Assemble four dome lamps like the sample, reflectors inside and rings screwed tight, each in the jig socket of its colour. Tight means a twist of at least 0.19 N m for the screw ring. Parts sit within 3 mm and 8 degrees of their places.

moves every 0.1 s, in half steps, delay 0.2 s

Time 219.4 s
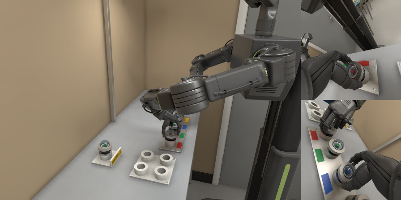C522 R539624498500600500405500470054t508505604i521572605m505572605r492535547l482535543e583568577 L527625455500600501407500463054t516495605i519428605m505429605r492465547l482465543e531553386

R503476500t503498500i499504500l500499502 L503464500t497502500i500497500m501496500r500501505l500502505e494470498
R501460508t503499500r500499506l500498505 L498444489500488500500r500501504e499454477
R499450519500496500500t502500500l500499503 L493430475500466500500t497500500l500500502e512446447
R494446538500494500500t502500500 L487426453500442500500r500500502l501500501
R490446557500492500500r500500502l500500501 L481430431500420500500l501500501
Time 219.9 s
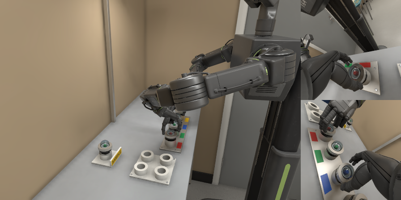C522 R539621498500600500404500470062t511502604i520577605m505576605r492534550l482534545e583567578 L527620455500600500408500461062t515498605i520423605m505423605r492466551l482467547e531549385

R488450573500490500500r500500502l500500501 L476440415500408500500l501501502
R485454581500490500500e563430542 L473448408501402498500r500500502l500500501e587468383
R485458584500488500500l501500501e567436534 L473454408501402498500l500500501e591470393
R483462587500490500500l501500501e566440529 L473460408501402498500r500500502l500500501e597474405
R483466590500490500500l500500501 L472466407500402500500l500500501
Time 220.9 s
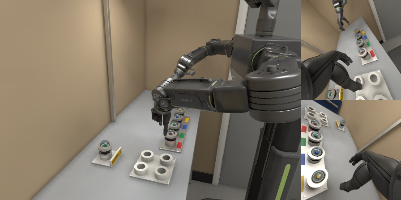C522 R533603530500600500410500457062t513502604i520577605m505576605r492533555l482533550e607543591 L516598420499600500516500401062t513498605i520423605m506423605r492466555l482468550e566536343

R490494554500494500500 L483510445500442500500
R492500544502496501500 L488516456500454500500
R495504531500496500500 L493516470498466499500
R497504520 L496514482500478500500
R500502510500498500500 L499510492499488502500
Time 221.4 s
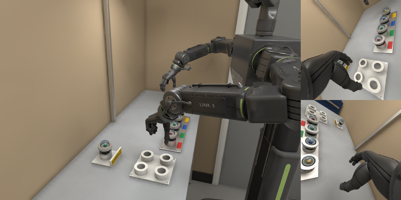C522 R530601544500600500413500451062t513502604i520577605m505576605r492533555l482533550e613541592 L511599405500600500563500422062t513498605i520423605m506423605r492466555l482468550e578538338

hold
R503500502
hold
R503500500
hold
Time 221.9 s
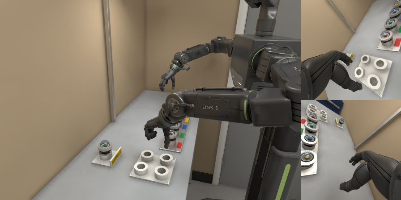C522 R529601547500600500413500450062t513502604i520577605m505576605r492533555l482533550e614541592 L510601403500600500571500429062t513498605i520423605m506423605r492466555l482468550e579538337

L501498498
hold
hold
hold
hold
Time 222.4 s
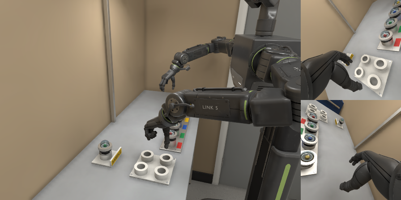C522 R530601547500600500413500450062t513502604i520577605m505576605r492533555l482533550e614541592 L510601403499600500571500429062t513498605i520423605m506423605r492466555l482468550e579538337

hold
hold
hold
hold
hold
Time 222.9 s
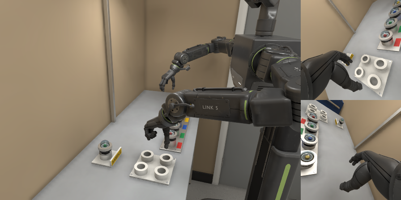C522 R530601547500600500413500450062t513502604i520577605m505576605r492533555l482533550e614541592 L510601403499600500571500429062t513498605i520423605m506423605r492466555l482468550e579538337

done
